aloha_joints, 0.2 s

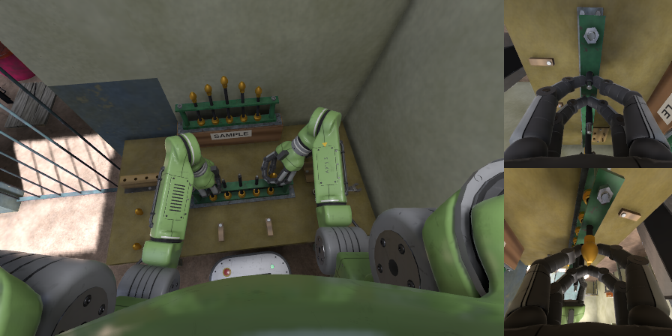R joints 6 -24 54 72 155 146 -73, 389 -99 178, -15 54 -83, -95 -30 -2, 16, tips 17 -13 145, 18 19 144, -18 4 142, -18 -6 142. L joints -13 -33 58 77 145 124 -29, 389 91 143, 1 -15 -99, 100 -1 1, 5, tips 18 12 146, 18 -9 146, -18 -5 145, -18 5 146. Torso joints 835. Base. Camera 88 -6 881, 43 -5 -90, -11 -99 0
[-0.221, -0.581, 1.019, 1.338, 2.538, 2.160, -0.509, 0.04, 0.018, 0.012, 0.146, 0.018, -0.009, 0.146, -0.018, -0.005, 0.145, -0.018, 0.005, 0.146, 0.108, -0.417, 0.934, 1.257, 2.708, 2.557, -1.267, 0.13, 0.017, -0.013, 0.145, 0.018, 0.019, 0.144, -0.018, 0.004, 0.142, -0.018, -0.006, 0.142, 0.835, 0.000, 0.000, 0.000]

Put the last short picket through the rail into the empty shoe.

[-0.219, -0.580, 1.023, 1.335, 2.534, 2.168, -0.513, 0.00, 0.018, 0.013, 0.146, 0.018, -0.010, 0.146, -0.018, -0.006, 0.145, -0.018, 0.006, 0.146, 0.112, -0.421, 0.931, 1.248, 2.709, 2.560, -1.277, 0.03, 0.017, -0.014, 0.145, 0.018, 0.018, 0.145, -0.018, 0.004, 0.143, -0.018, -0.006, 0.143, 0.834, 0.000, 0.000, 0.000]
